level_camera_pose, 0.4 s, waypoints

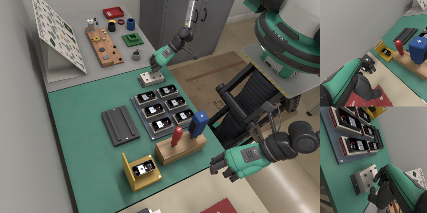R 66 758 792, -33 91 23, -60 -2 -80, 6, tips 18 32 106, 18 62 108, 6 44 74, -10 40 66, -21 39 59. L 259 585 231, 0 100 3, 98 0 20, 54, tips 15 -12 124, 23 -81 125, 6 -81 126, -10 -40 66, -21 -40 59. Base. Camera 1584, 9 80 59, 99 -11 0
R517690448467591523440498420006t500500500i500500500m500500500r500500500l500500500 L565646308500600503598500520054t500500500i500500500m500500500r500500500l500500500 B500500500

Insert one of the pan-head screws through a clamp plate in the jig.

R517692448467591523439498421006t500500501r499500500l501500499 Lt500501500
